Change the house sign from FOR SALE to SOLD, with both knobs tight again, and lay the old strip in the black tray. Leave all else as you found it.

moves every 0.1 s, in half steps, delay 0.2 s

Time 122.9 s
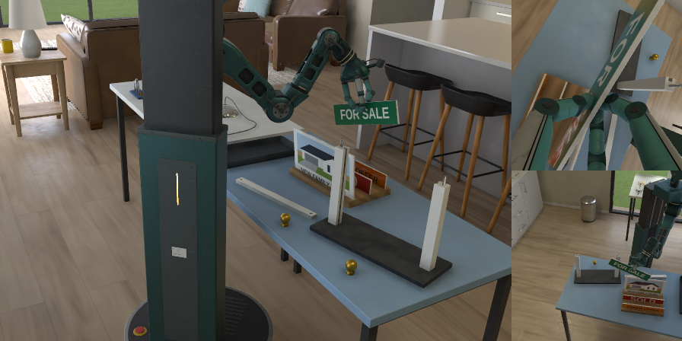C525 R587644685523586455414497450000t500487651i505503652m495503652e520647693

R462518607485474510500
R459520607483472512500
R456520605482468510500
R453520602480466509500
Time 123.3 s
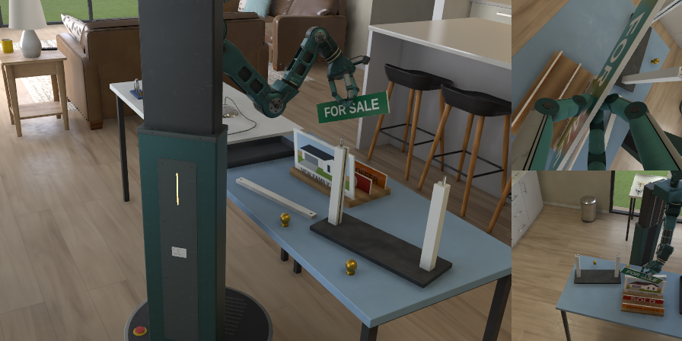C525 R580648708526582449425485436000t500487651i505503652m495503652e513648706

R450522596480466509500
R449522589482468508500
R447524582482468508500
R446524578482466508500
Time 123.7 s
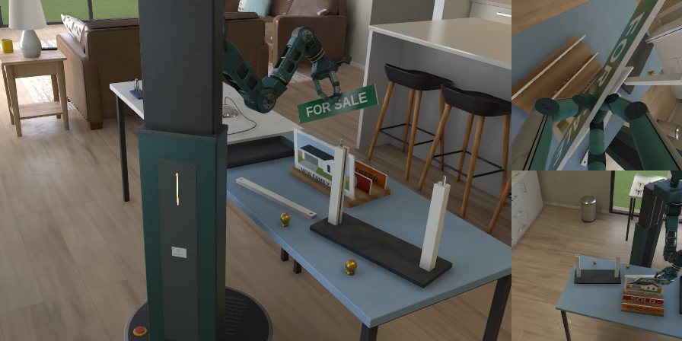C525 R570652729534576445444470423000t500487651i505503652m495503652e505648715

R444524574480466506500
R444524568480466506500
R440526564482466505500
R437528558482466505500
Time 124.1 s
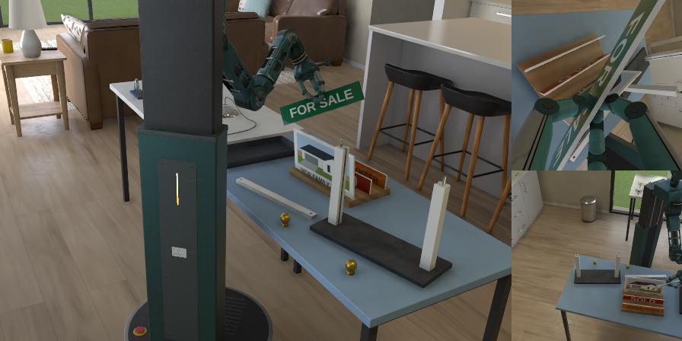C525 R559657746544570444465455417000t500487651i505503652m495503652e496649721

R435532554480466503500
R432532551480466503500
R429534549480466503500
R425538545479466505500
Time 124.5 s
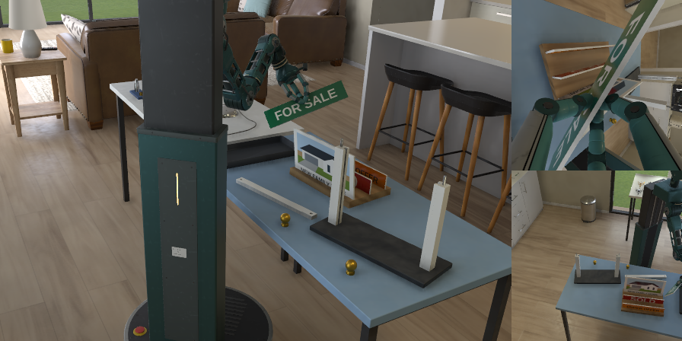C525 R546664758556563446488443419000t500487651i505503652m495503652e486651724

R419546539479466505500
R413552534478468506500
R412560527478474509500
R413566519479480513500
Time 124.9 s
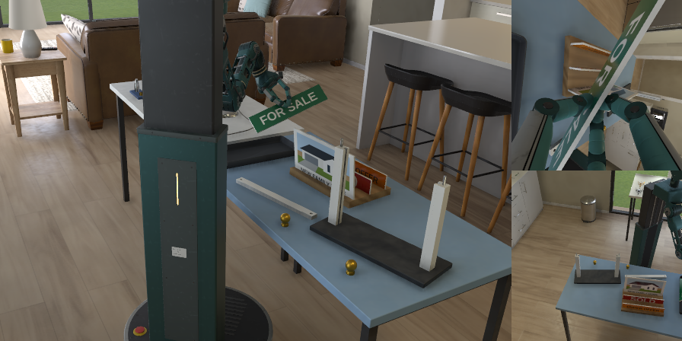C525 R530672768567557452509430429000t500487651i505503652m495503652e476653724

R420576512482488519500
R428584506484498523500
R449588501489510526500
R469584501495516526500
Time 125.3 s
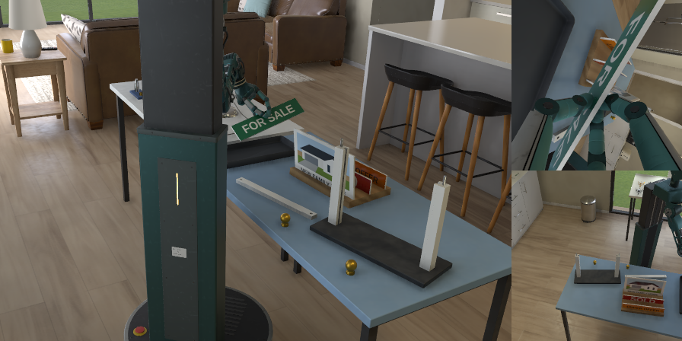C525 R512687772567557452525422442000t500487651i505503652m495503652e470653725

R486566498498514517500
R494540500500506508500
R500518500
hold
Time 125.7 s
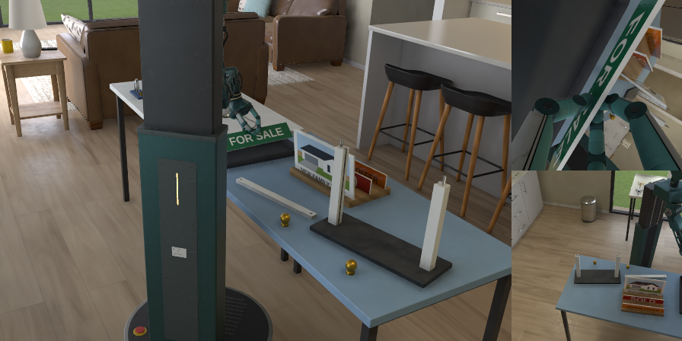C525 R506703771554563444531424443000t500487651i505503652m495503652e471651728

hold
R500500500
R500504500
R503516497497502500500
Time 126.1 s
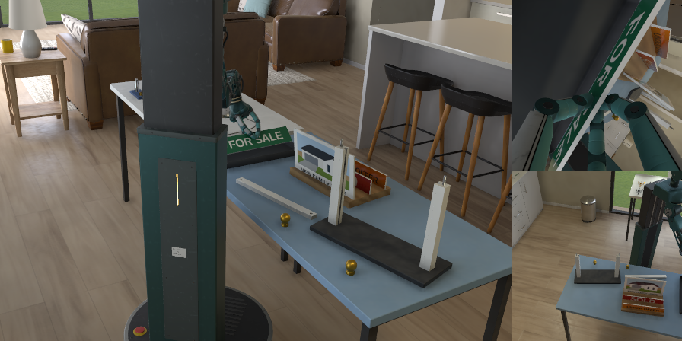C525 R506705771553564445532424443000t500487651i505503652m495503652e471651728

R506528497494504500500
R504540498
R503546500
R500540500
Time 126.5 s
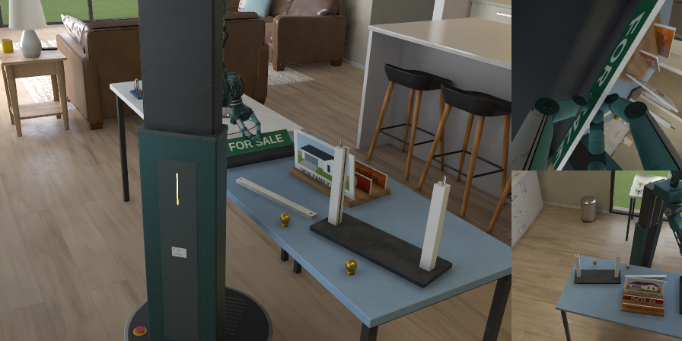C525 R506709771552563442531423444000t500487651i505503652m495503652e472649730

R500524500
hold
R500504500
hold
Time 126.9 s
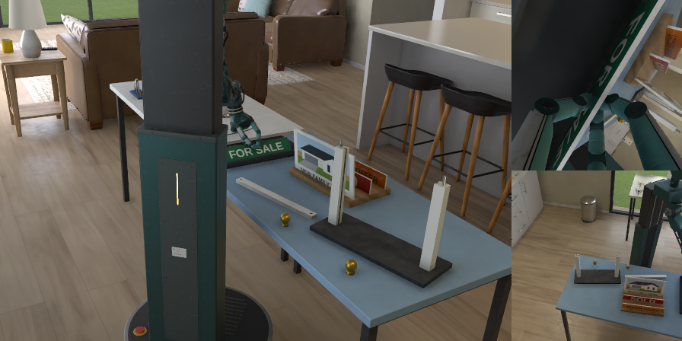C525 R506716771552563442531423444000t500487651i505503652m495503652e472648732

hold
Rt500508498i479488482m523487480
Rt500502503i509505500m491505500
Rt500504503i510506501m490506501
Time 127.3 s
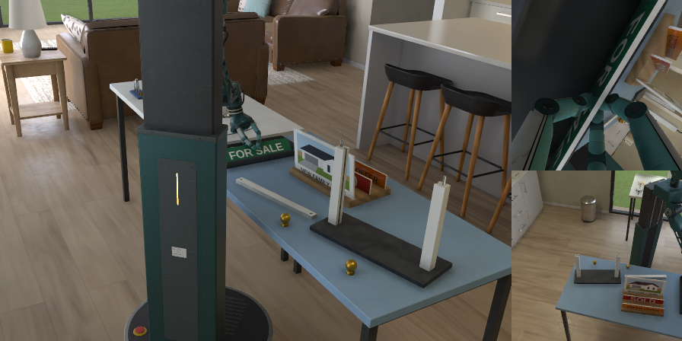C525 R506716771552563442531423444000t500487651i505503652m495503652e472648732

Rt500507501i515509505m486508504
Rt500509498i520511507m482510506
Rt500508494i521512505m480511505
Rt500503493i521512504m484509502
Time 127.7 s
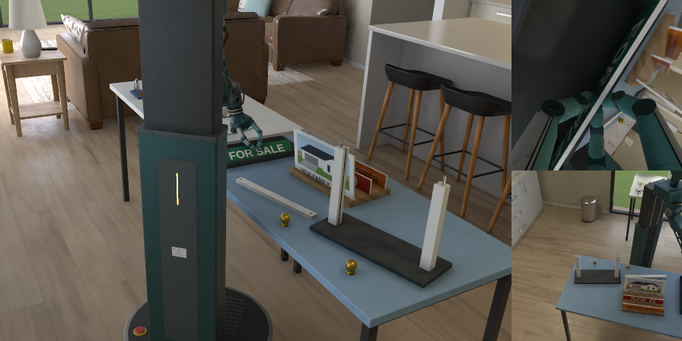C525 R506716771552563442531423444016t500488655i516510654m484509654e473648732

Rt500493496i517510501m486508500
Rt500491498i514508499m487508499
Rt500488501i511506497m486508498
Rt500492504i511506497m486508498
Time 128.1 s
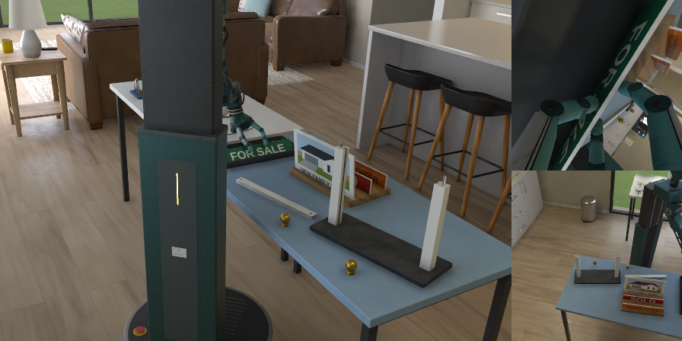C525 R506716771552563442531423444048t500490649i540523659m465520657e472648732

Rt500498506i512507496m486508497
Rt500511502i513507496m485509496
Rt500511502m489506497
R499500501504502504500t500514499
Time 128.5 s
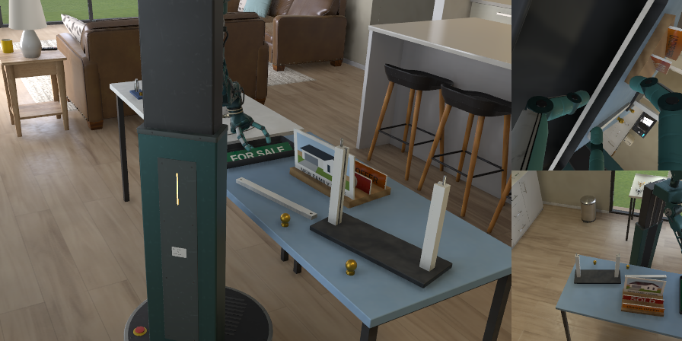C525 R506716771552563442531423444076t500481654i552530655m449529655e472648732

R499502504510502510500t500512497
R497504506516504515500t500507496
R496504507522506521500t500497496
R496504507525506523500t500490498
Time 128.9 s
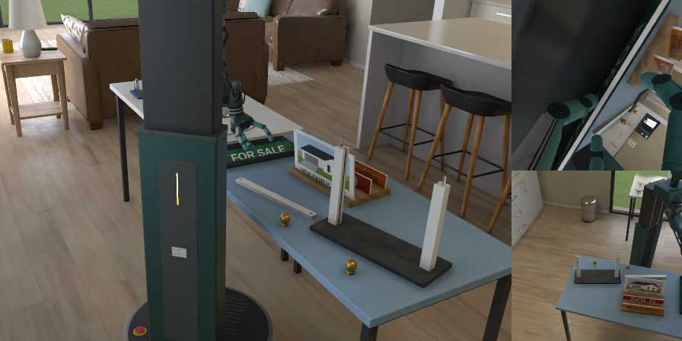C525 R506717772548568445534427440077t500497653i560534653m441534652e474650729

R497504509525504523500t500490497
R497506509525506523500t500485501
R497506509525506523500t500494503
R496506507525506523500t500500503
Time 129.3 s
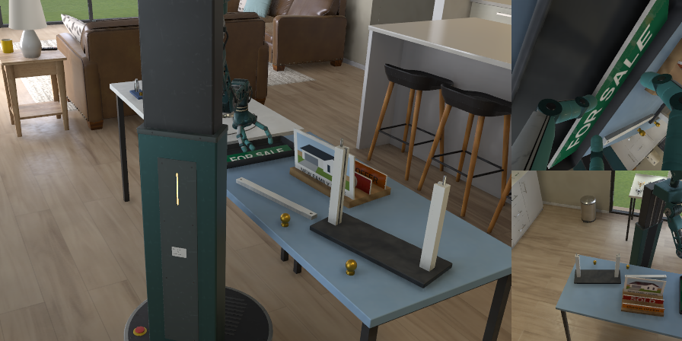C525 R505718774534584457542446427083t500488649i560535652m441534652e477655721

R496506507525504523500t500506502
R497504506519504518500
R499502504513504512500
hold
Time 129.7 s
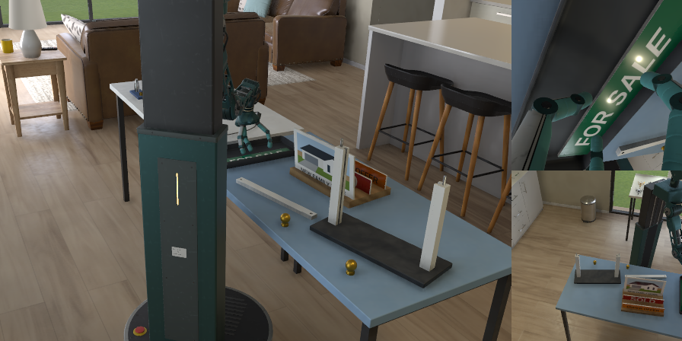C525 R503720776517594472546467417084t500486653i560535652m441534652e479658715

hold
hold
R499482501t500489500i495497500m505497500
R500464500i490494500m510494500
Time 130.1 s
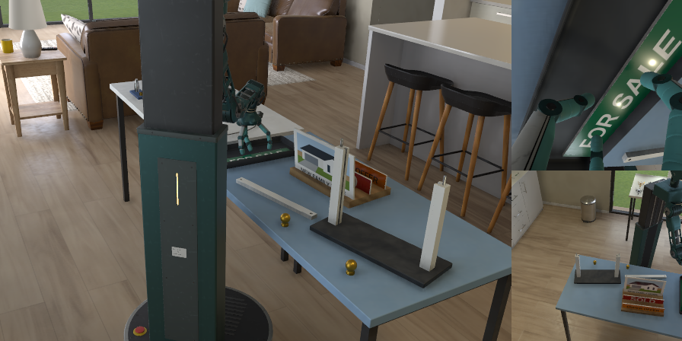C525 R503720777514596476546472416083t500488653i560535652m441534652e479659714

R506450500500504500500i490494500m511494500
R515446495500510500500i490494500m511494500
R538444489503520500500i490494500m511494500
R559448481504530498500i490494500m511494500
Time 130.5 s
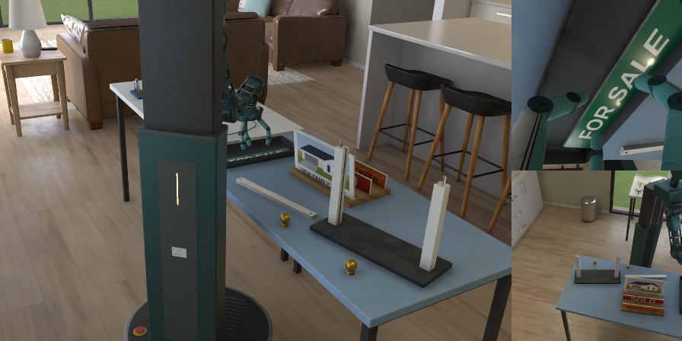C525 R504712777513596476544472415076t500477653i551529652m450529652e480658715

R574452474506536497500i490494500m511494500
R581454469505536494500i490494500m510494500
R584456464505536494500i490494500m510494500
R587458461505538494500i490494500m510494500
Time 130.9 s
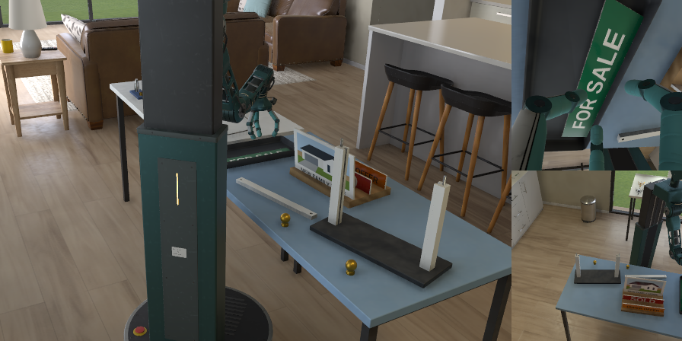C525 R516701772509597477524475406058t500477653i539523652m462522652e486658713

R589462455505538494500i489494500m510494500
R588466451505538494500i489494500m510494500
R588468445505538494500t500503499i497498499m503498499
R586472444507536493500t500512495i486492494m514492494
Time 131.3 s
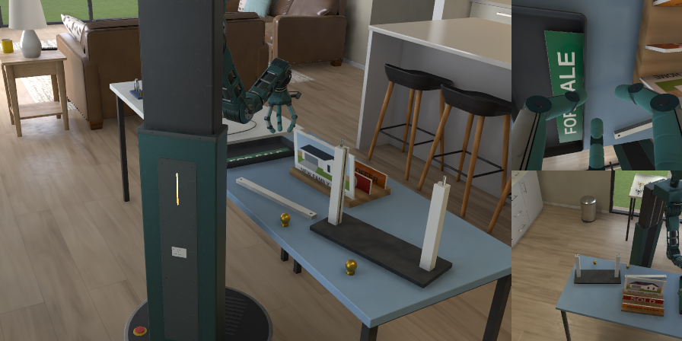C525 R535693763507598479496480402040t500477653i528516653m474515653e493657709

R586476438507536493500t500499500i497498500m503498500
R584480434505536491500t500503498i492496498m507496498
R580486430505536491500t500493503i502501503m497502503
R576494426504536493500
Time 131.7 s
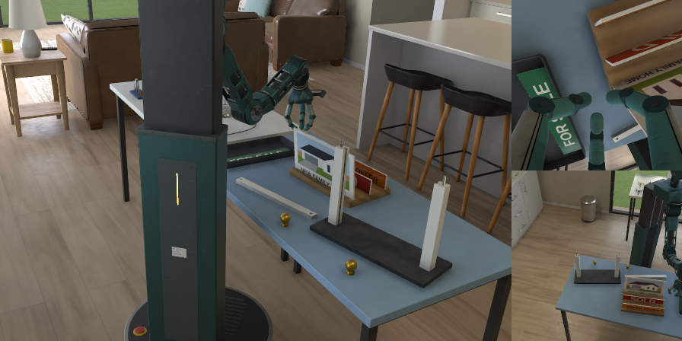C525 R553687750506598483469485406023t500482651i518511650m483510650e500656704

R571500422503538491500t500496502
R567508417504538490500
R558518418504536490500
R550526418504536490500
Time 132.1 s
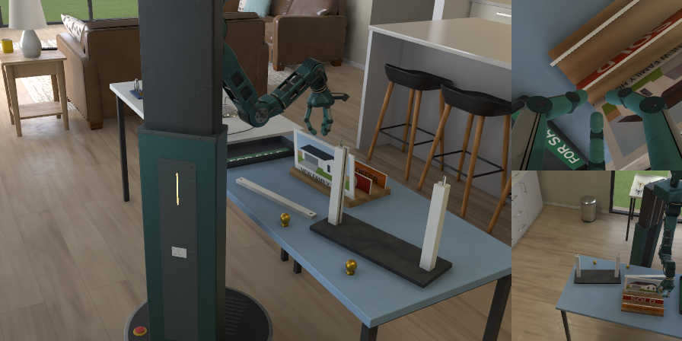C525 R569686734507598484444491418029t500477653i519511652m480511652e504656698

R539538424503534491500
R529548434503534491500
R517546458501526493500
R506538479500516494500
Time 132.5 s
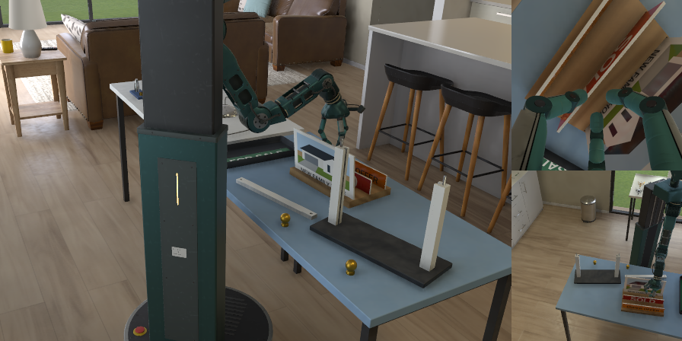C525 R579693717509598485424497435029t500477653i520511652m480511652e503659691

R501520493
hold
R500500500
hold
